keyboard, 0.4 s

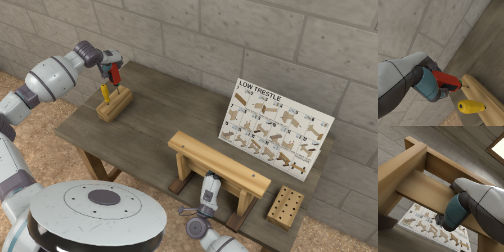R 80 1122 713, 47 20 86, 10 -98 17, 21, tips 22 31 149, 30 80 151, 6 65 151. L -412 997 1187, -29 91 30, -65 5 -76, 33, tips 26 -30 152, 29 -87 155, 5 -82 154. Base. Camera 1222, -3 77 64, 100 4 0

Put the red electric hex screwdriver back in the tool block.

R> x15 L> f19 x15 thumb -6 3 2 middle 0 3 -1
